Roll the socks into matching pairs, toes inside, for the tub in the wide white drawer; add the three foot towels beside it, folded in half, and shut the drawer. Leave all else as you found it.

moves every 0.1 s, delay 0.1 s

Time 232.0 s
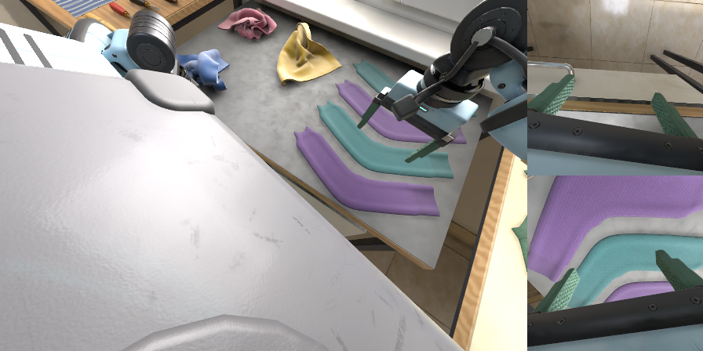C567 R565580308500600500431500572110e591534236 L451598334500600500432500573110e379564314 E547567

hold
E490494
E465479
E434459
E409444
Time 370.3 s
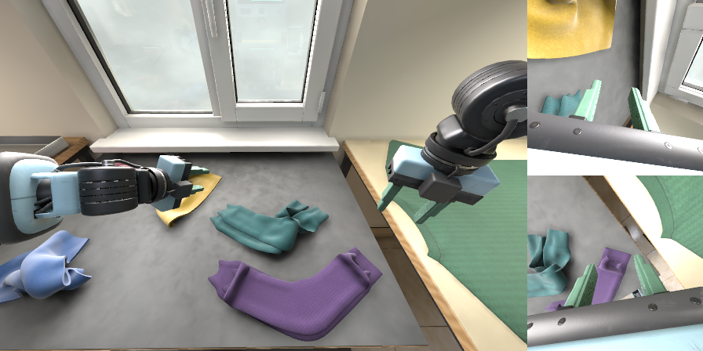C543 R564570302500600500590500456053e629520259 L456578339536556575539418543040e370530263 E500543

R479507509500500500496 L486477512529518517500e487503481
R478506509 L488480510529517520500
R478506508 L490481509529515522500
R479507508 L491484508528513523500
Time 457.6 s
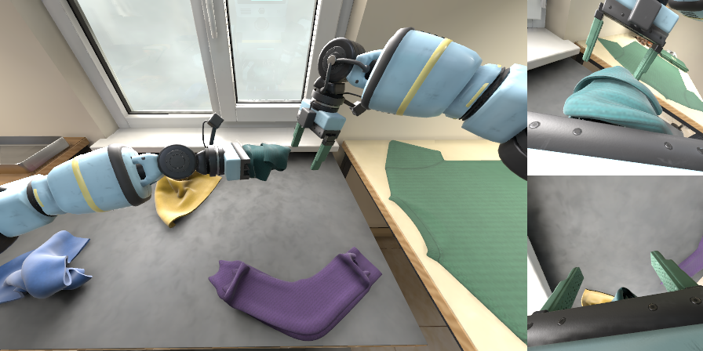C543 R525568346480598493534500406097e586521291 L506562339593519531534480408010e390551281 E500543

R501510501497500506500 L499513500506502511500
R500509501498500505500 L499513500506502510500
R499508500499500504503 L498511500505501508500
R499506499499500504500 L498509499503501506500
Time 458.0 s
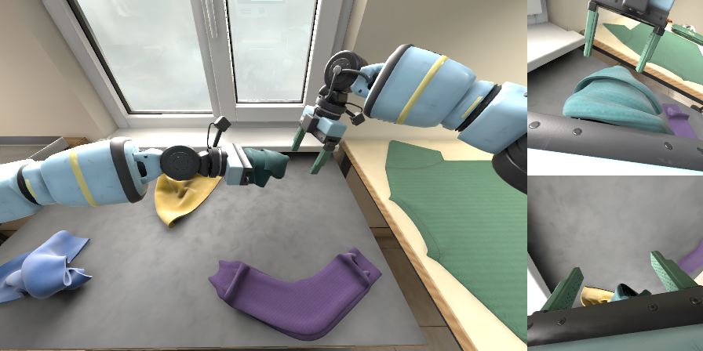C543 R525573346471595489535500406098e588526291 L505568339589532532535496406010e391541283 E500543

R499504500 L499505499502501504500
L500502500
hold
hold
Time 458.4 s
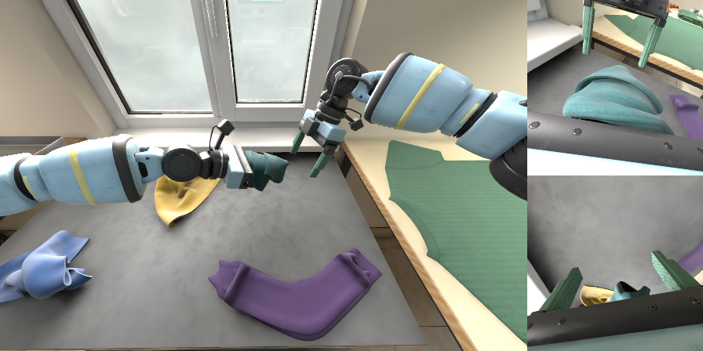C543 R525574346468594488535500406100e589527291 L505570339588535532534500406010e391540283 E500543

hold
hold
hold
L500500500500500500516
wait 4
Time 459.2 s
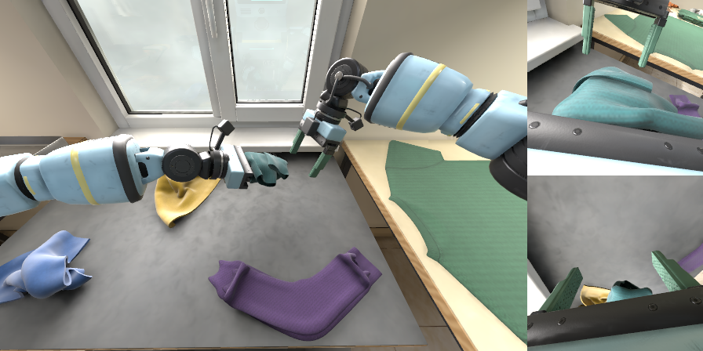C543 R525574346468594488535500406100e589527291 L505570339588536532534500406026e391540283 E500543

hold
L500500500500500500490
L500500500500500500490
L500500500500500500490
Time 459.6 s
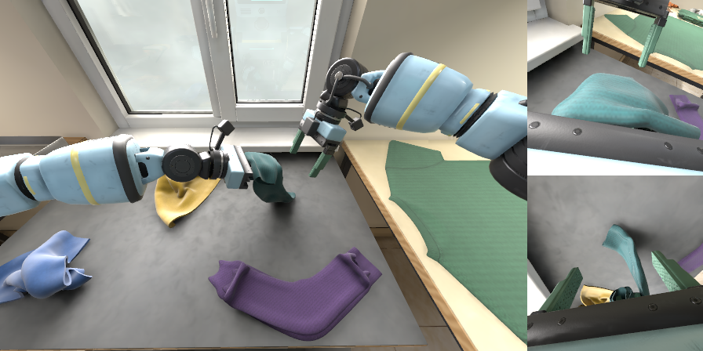C543 R525574346468594488535500406100e589527291 L505570339588536532534500406020e391540283 E500543

hold
L500500500500500500497
hold
L500500500500500500505
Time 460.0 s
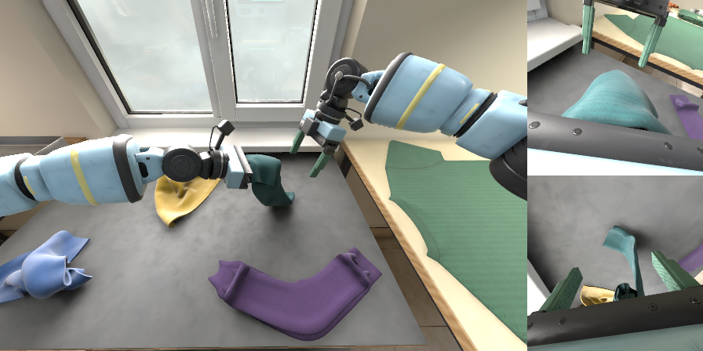C543 R525574346468594488535500406100e589527291 L505570339588536532534500406005e391540283 E500543

hold
hold
L500500500500500500497
hold
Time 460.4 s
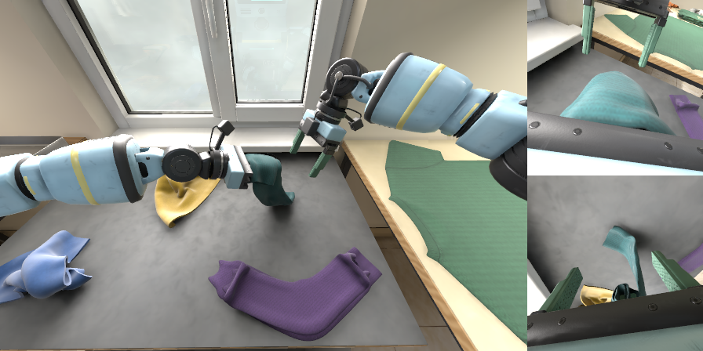C543 R525574346468594488535500406100e589527291 L505570339588536532534500406010e391540283 E500543

hold
L500500500500500500505
hold
hold
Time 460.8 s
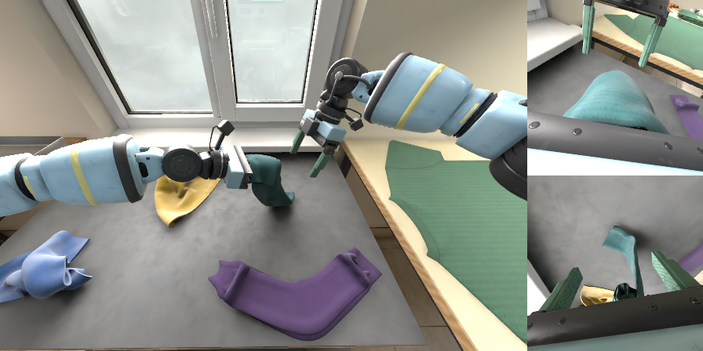C543 R525574346468594488535500406100e589527291 L505570339588536532534500406010e391540283 E500543

L500500500500500500497
hold
L500500500500500500505
hold
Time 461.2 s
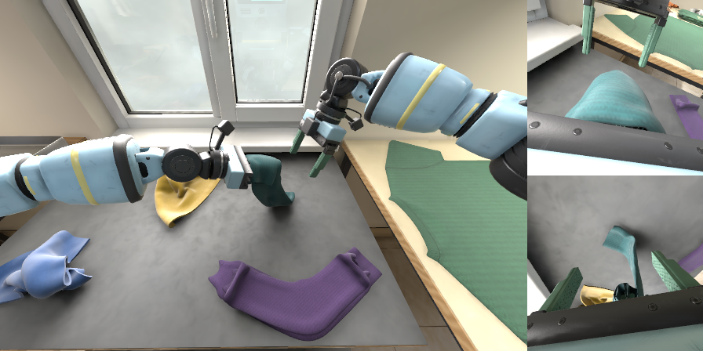C543 R525574346468594488535500406100e589527291 L505570339588536532534500406007e391540283 E500543

hold
hold
hold
hold
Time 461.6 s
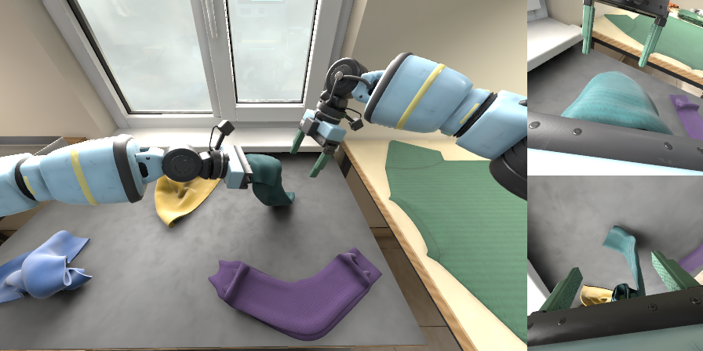C543 R525574346468594488535500406100e589527291 L505570339588536532534500406010e391540283 E500543

hold
hold
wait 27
L500500500500500500516
hold
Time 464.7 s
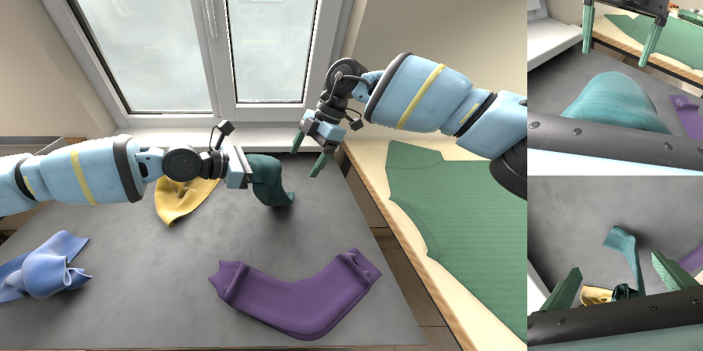C543 R525574346468594488535500406100e589527291 L505570339588536532534500406010e391540283 E500543

hold
hold
hold
hold
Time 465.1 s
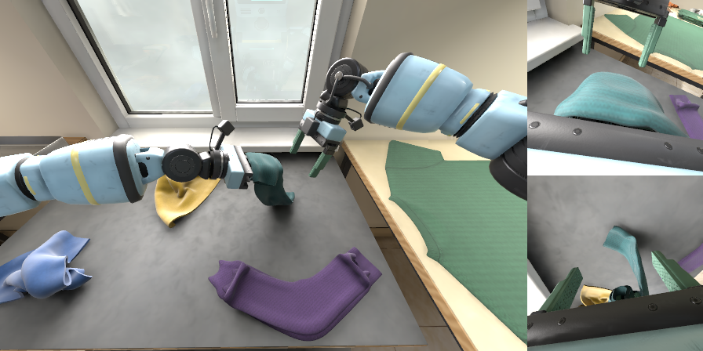C543 R525574346468594488535500406100e589527291 L505570339588536532534500406025e391540283 E500543

L500500500500500500490
L500500500500500500490
L500500500500500500494
hold
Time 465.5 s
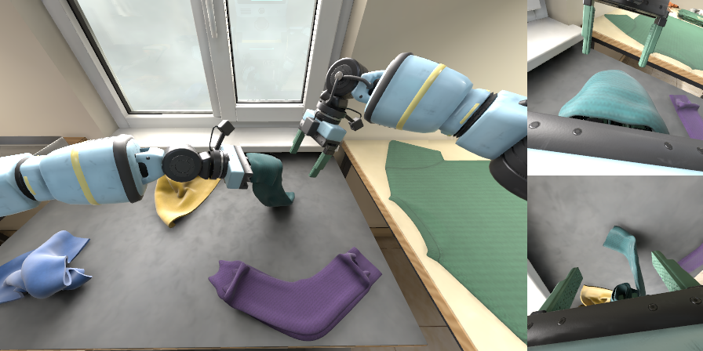C543 R525574346468594488535500406100e589527291 L505570339588536532534500406015e391540283 E500543

hold
hold
hold
hold
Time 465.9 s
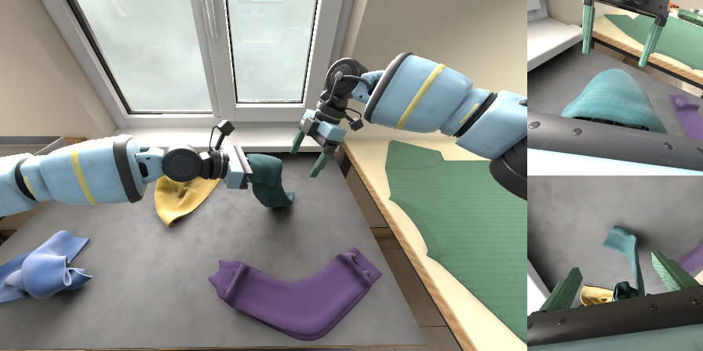C543 R525574346468594488535500406100e589527291 L505570339588536532534500406010e391540283 E500543

hold
hold
hold
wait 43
R501499499500497500500 L500499500500500500495
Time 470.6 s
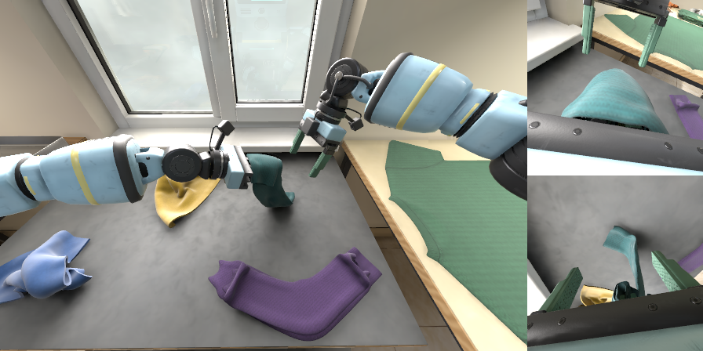C543 R525574346468594488535500406100e589527291 L505570339588536532534500406010e391540283 E500543

R502498499501494500500 L499498500500500499495
R503497499502491499500 L499498499
R504496499503488498497 L499498499500500499500
R505496499504486498500 L500497499501500499500
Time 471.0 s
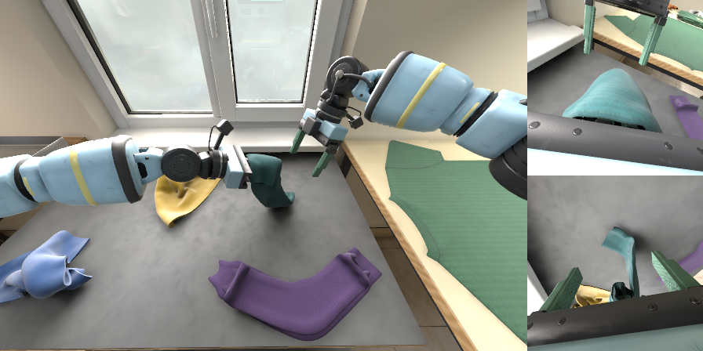C543 R526574346469594487542501409100e588527291 L504570339588535532534500406003e391541283 E500543

R505496499504485498500 L499497499501501498500
R505495499503484498500 L499497499
R505495499503484498500 L499498500500500499500
R505495499504484498500 L499496499500500498500
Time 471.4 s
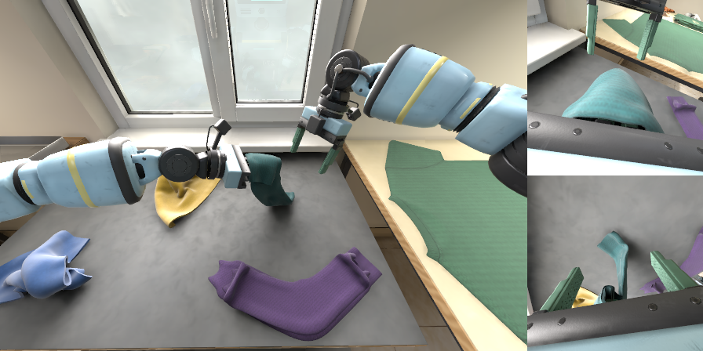C543 R528572345475596486562504422097e587526291 L504569338589533531533500406003e390543282 E500543

R505495498504484498500 L499497499
R504495499504484498500 L499497499500501499500
R505496499504484498497 L499496499501501498500
R505496499504484498500 L498497500
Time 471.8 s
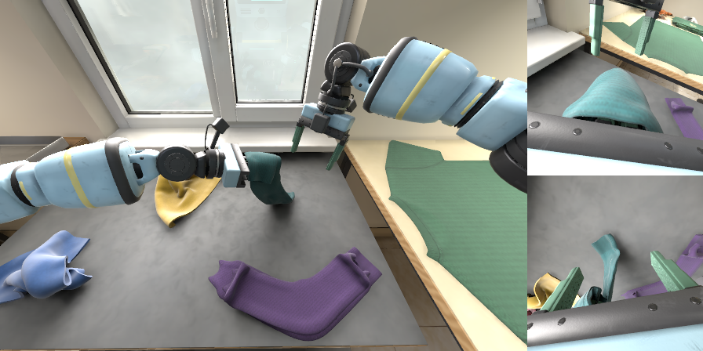C543 R530570345482597486579506440097e586524291 L504567338590531531532500405003e389544282 E500543

R505496499504485498500 L499497499500500498500
R504496499504485498500 L500497499500501498500
R504497499503484498500 L499497499
R504497499503484498500 L499497499501500499500
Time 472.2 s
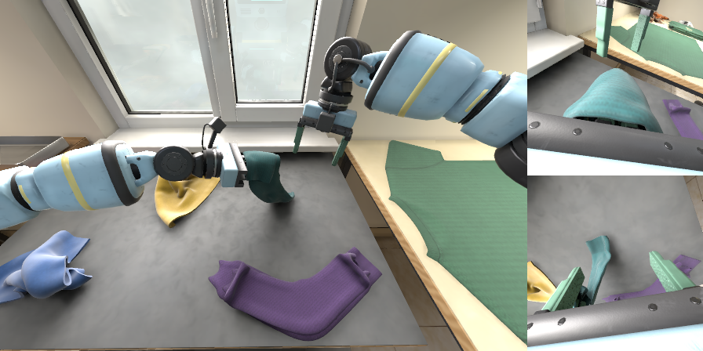C543 R532568344488599489592507461094e587523291 L503566338591528530532499405003e388547281 E500543

R503497499504484498497 L499497499501500498500
R503496499504484498497 L499497499500501498500
R503497500504484498500 L499497499500501498500
R503497500504484498500e503494497 L499497499
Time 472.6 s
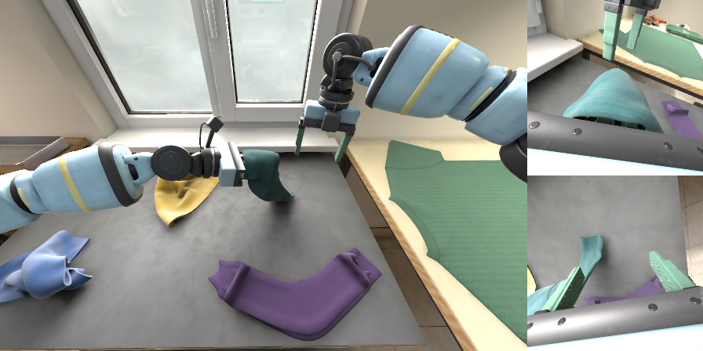C543 R534566344493599492599506485094e587522290 L503564337592526530531500405003e387549280 E500543

R502498500504484498500 L499497499500500499500
R501497499504484498500 L499496499501501498500
R501498499503484498500 L499497499
R501498500503484499500 L499497499500500498500
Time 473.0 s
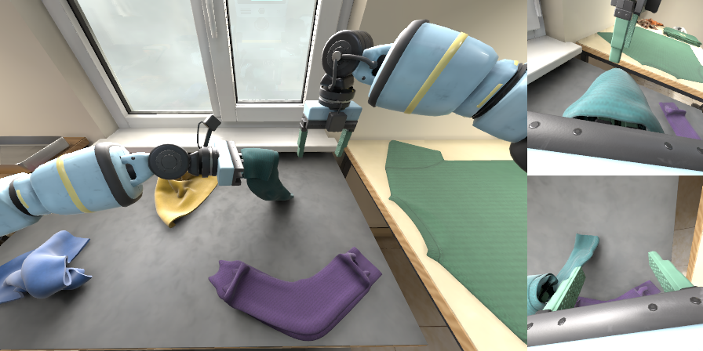C543 R535565344498600497599502513091e588520289 L502563337593523529530500405003e387551279 E500543

R501498500502484499500 L499496499500500498500
R501498499501484500500 L499497499
R500498499501484500500 L499497499501501499500
R501499499500484500500 L499497499501501498500
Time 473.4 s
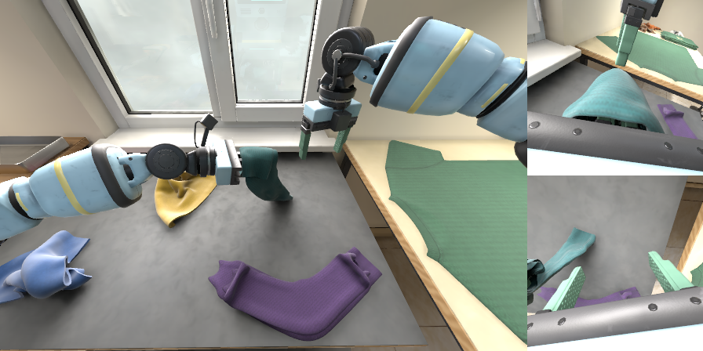C543 R535564344499600500594501534091e589520289 L502561336593521529530499405003e386552279 E500543

R500499499500484500500 L499497499500501498500
R500499499500484500500 L499496499500501498500
R501498498500483500500 L499497499
R500498498500483500500 L499497499500500499500
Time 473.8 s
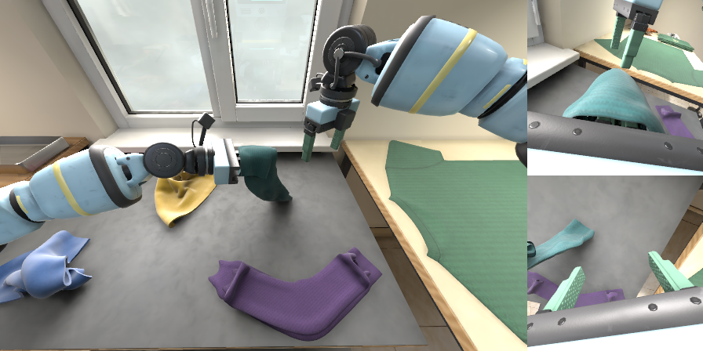C543 R535564343500600500581501559091e590520289 L501560336594518528528499404003e386555278 E500543

R500498499500484500500 L499497499500500498500
R500499499500484500500 L499497499500501498500
R500499498500484500500 L499497499501501498500
R500499498500484500500 L499497499
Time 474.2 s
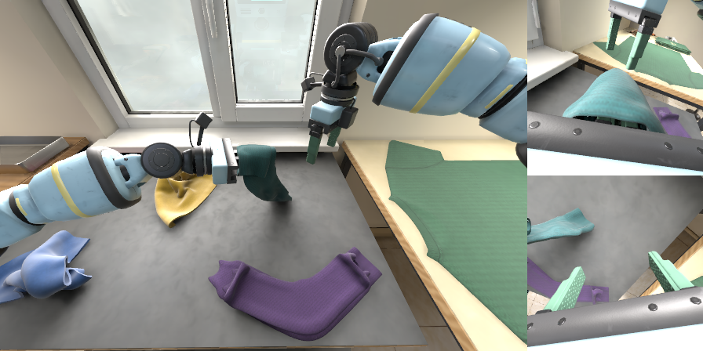C543 R535563343500600500566501576091e590520289 L501559335595516527528499404003e386556277 E500543

R500499498500484500500 L499496499500500499500
R500499498500483500500 L499496500500501498500
R500499498500483500500 L499497500
R499499498500484500500 L499498499500500498500
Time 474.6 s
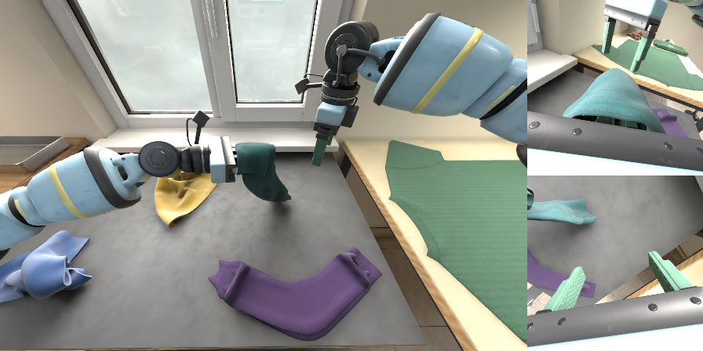C543 R535562342500600500541500591091e590521289 L500557335596514526527499404003e385558276 E500543

R499499498500484500500e500496499 L499497498501500498500
R500500498500484500500 L499497499
R500500498500484501500 L498496500500501499500
R499500498500485503500 L499496499500501498500
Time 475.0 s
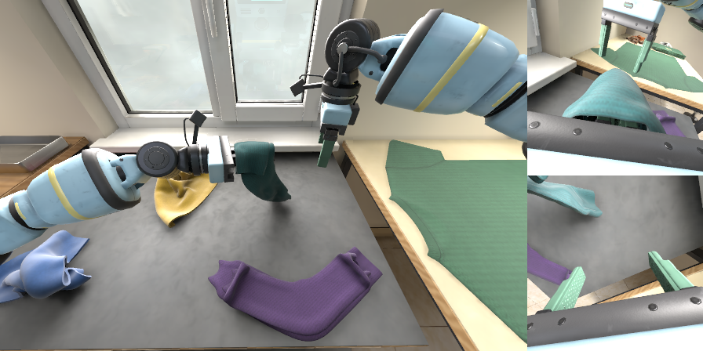C543 R535562341500600500518500598091e591520288 L500555334596511526526499404003e385559276 E500543

R498500497500488506500 L499498499500501498500
R496499497500492510500 L499497499
R493500497499494514500 L499497499501500499500
R492500496499495516500 L499497499501500498500
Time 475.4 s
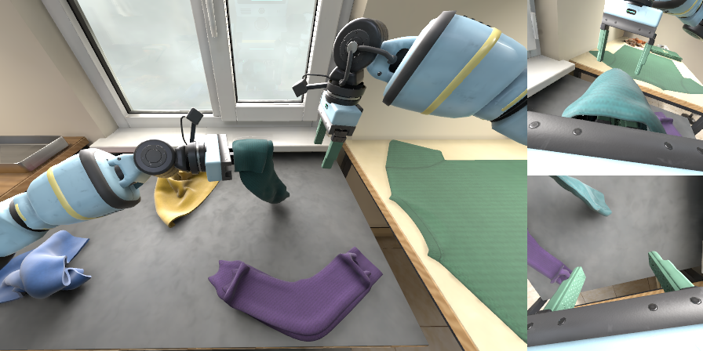C543 R534561340491600499502501600091e594522288 L499554334596509525525499403003e385560275 E500543

R491500495499496516500 L499497500500501498500
R490500495499496516500 L499496499500501498500
R489500496498495516500 L499497499
R488500495498495516500 L499497499500500498500
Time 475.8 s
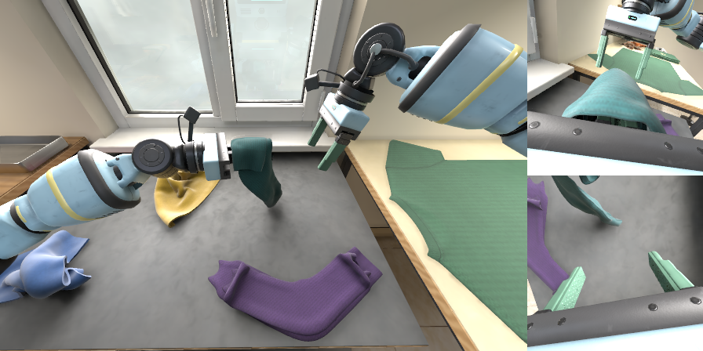C543 R529561337464593495493502600091e601530286 L499553334597506524524499403003e385562275 E500543

R488499495499496516500 L499497499500501498500
R489499495499496516500 L499497499
R490499496499495516500 L499497499501501499500
R490499496499495516500 L499497499501500498500
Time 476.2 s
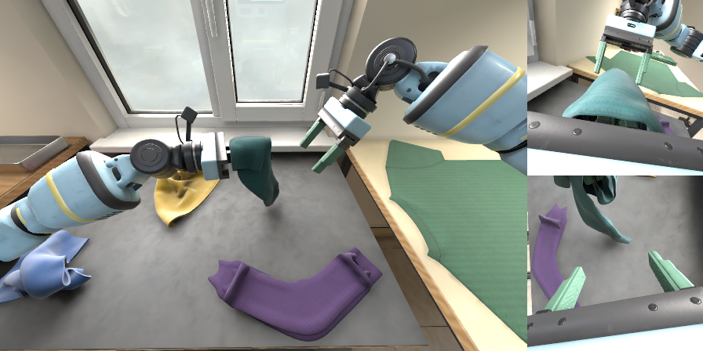C543 R525561335446584491487502599091e604535284 L498551333597505523524499403003e385563274 E500543

R490498497498496516500 L499497499500500498500
R491497497498497517500 L498496499500501498500
R492497497497499517500 L499497499
R493497498497500516500 L499497499501501499500
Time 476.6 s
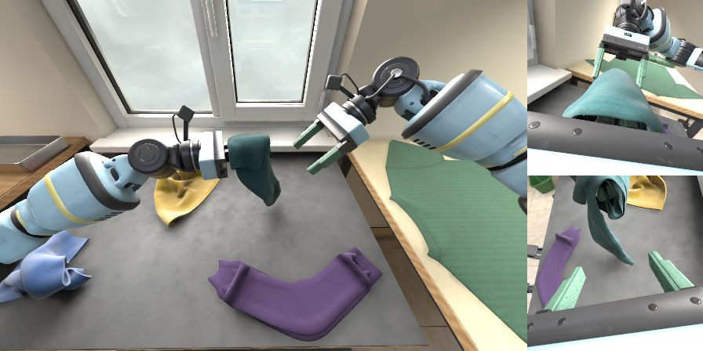C543 R521560334428568485480500598091e606543283 L497550333597502523523499403003e385565273 E500543

R493496498497500516500 L499497499501501498500
R492496498496500516500e503516495 L499497499
R493496498496500517500 L499497499500500498500
R494496498497500517500 L499496499
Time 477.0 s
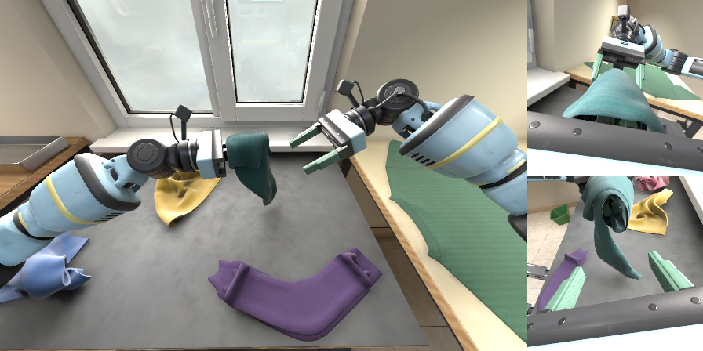C543 R517558333412544482480500598091e608553280 L497548332598499522522500402003e385567273 E500543

R494495498497500516500 L499497499500501498500
R493494498497500516500 L499496499
R494495499497500516500 L499498499501500499500
R495496500497500515500 L499497499501500499500
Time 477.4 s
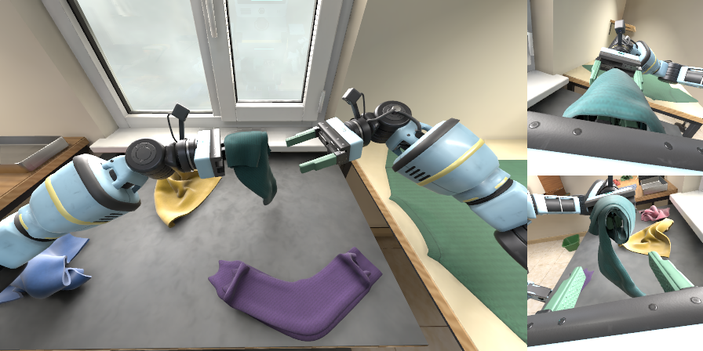C543 R514556332404520480480500598091e607563278 L496547332598497521521499402003e386568272 E500543

R496496500497500514500 L499498500500501498500e500500499
R497496499498500511500 L499498500e500499500
R498497499498500507500 L499498500e500501500
Le500501500
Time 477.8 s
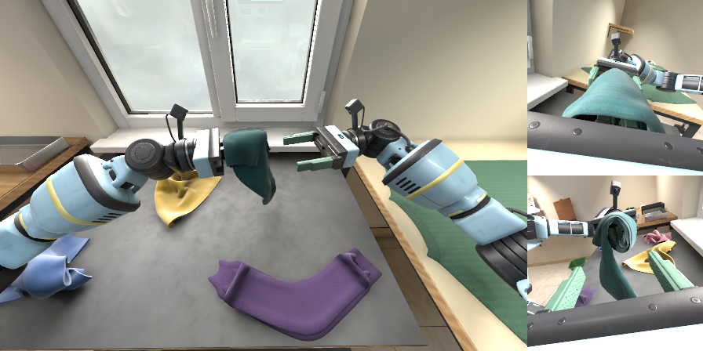C543 R513555332402503480480500598091e605568277 L496547332598495520520499402003e385568272 E500543

R500499500500500501500
hold
hold
hold
hold
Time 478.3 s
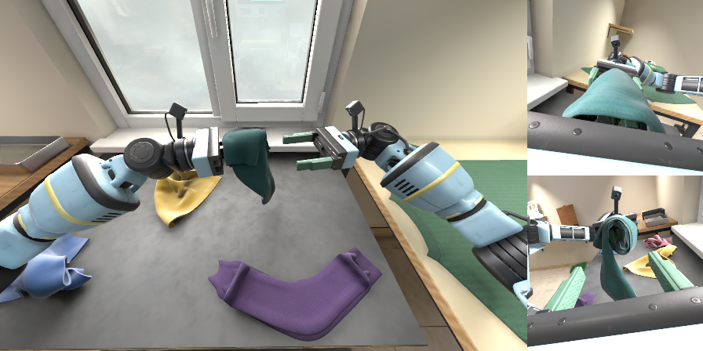C543 R513554332402500480480500598091e605569277 L496546332598495520520499402003e385568272 E500543

R498500500
R496500500
R495500500
R494500499500499500508
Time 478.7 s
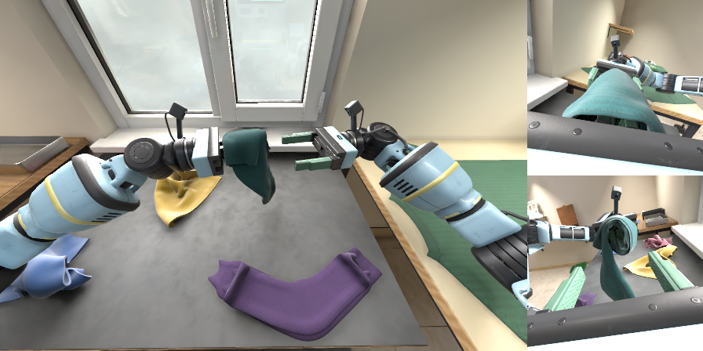C543 R512554332402500480480500598091e604569278 L496546332598495520520499402003e385568272 E500543

R494500499
R494500500500500500500
R495500500
R494500499
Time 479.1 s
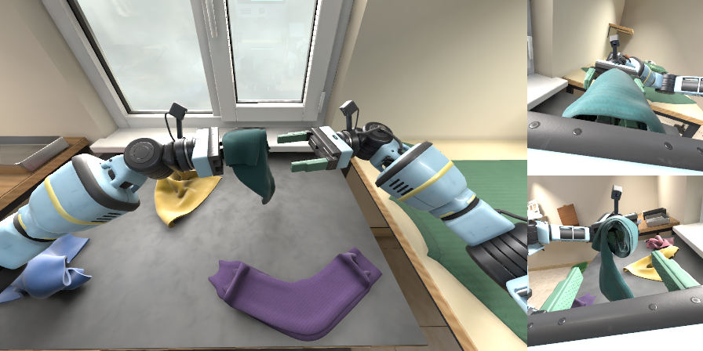C543 R509554332402500479479500598099e603570278 L496546332598495520520499402003e385568272 E500543

R494500499
R494500499
R495500500500500500507
R495500500
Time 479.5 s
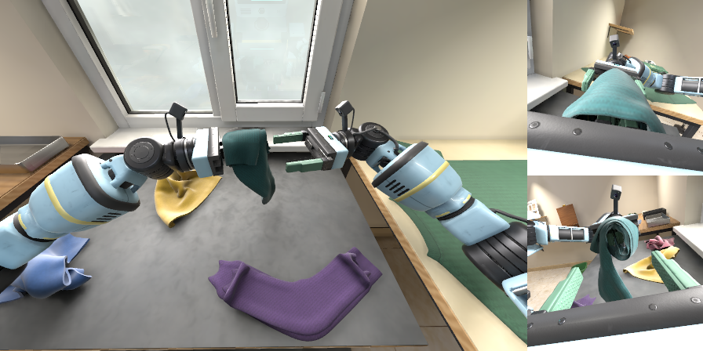C543 R506554331402500480480500598100e601570279 L496546332598495520520499402003e385568272 E500543

R494499499
R494499499
R494500499
R495501499
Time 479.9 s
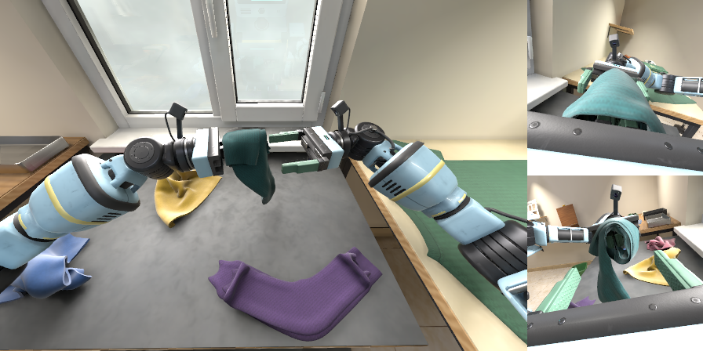C543 R504554331402500479479500598106e600570280 L496546332598495520520499402003e385568272 E500543

R495500499
R495500500
R494500500
R494500499
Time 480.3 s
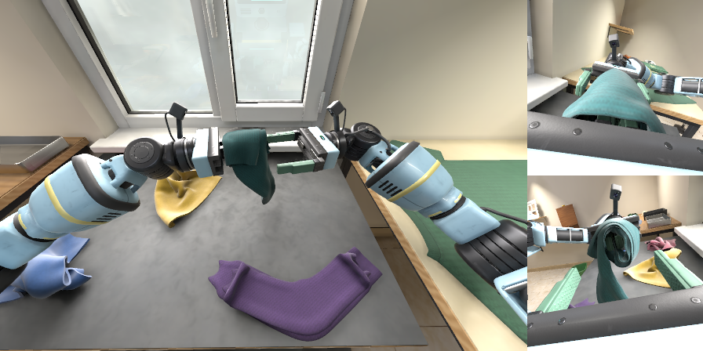C543 R502554331402500479479500598106e599570280 L496546332598495520520499402003e385568272 E500543

R494500499
R495500499
R495500499
R494500499
